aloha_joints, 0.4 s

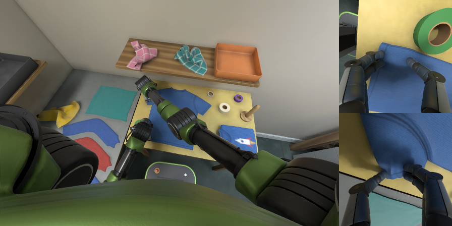R joints -43 46 36 -15 -44 -156, 605 243 17, 0 0 -100, -90 -44 0, 33, tips 0 -26 145, 12 24 145, -12 25 146. L joints -19 -29 130 -21 -67 -147, 335 174 18, 0 0 -100, 98 20 0, 46, tips 0 32 145, 12 -31 146, -12 -31 146. Torso joints 595. Base. Camera 95 10 801, 45 6 -89, 13 -99 0
[-0.329, -0.504, 2.273, -0.367, -1.168, -2.570, 0.36, 0.000, 0.032, 0.145, 0.012, -0.031, 0.146, -0.012, -0.031, 0.146, -0.752, 0.807, 0.626, -0.267, -0.772, -2.718, 0.26, 0.000, -0.026, 0.145, 0.012, 0.024, 0.145, -0.012, 0.025, 0.146, 0.595, 0.000, 0.000, 0.000]

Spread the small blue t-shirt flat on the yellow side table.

[-0.330, -0.506, 2.267, -0.371, -1.159, -2.566, 0.17, 0.000, 0.020, 0.144, 0.012, -0.020, 0.145, -0.012, -0.019, 0.145, -0.752, 0.807, 0.623, -0.268, -0.769, -2.717, 0.37, 0.000, -0.030, 0.145, 0.012, 0.034, 0.147, -0.012, 0.033, 0.147, 0.595, 0.000, 0.000, 0.000]
